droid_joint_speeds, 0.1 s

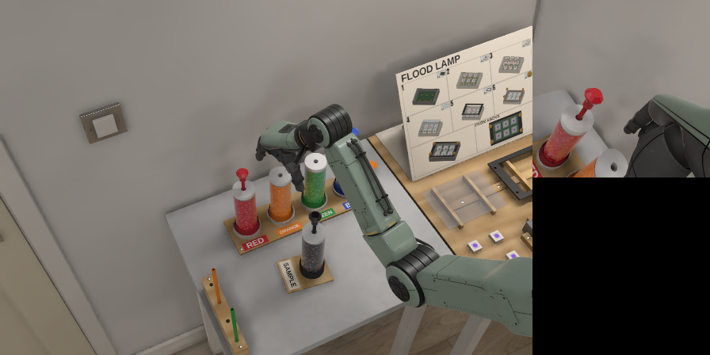R joints -24 34 95 6 -92 -8, 676 303 194, 0 0 -100, 84 55 0, 78, tips 20 -10 148, 20 121 150, 8 53 89, -13 48 80. Torso joints 660. Camera -217 495 1339, 60 -11 -79, -21 -98 -2

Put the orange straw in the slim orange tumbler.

[-0.26, 0.16, 0.03, -0.04, -0.14, 0.10, 0.44, 0.001, 0.034, 0.000, 0.001, -0.038, 0.001, 0.000, 0.000, 0.000, 0.000, 0.000, 0.000, 0.000]
